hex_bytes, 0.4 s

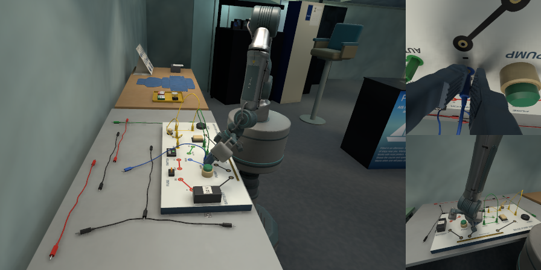R 63 574 920, -53 85 3, -16 -7 -98, 10. Base. Camera 629, 3 44 90, 100 -7 0

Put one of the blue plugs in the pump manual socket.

7F98068007FE7F77FFB9A800800800
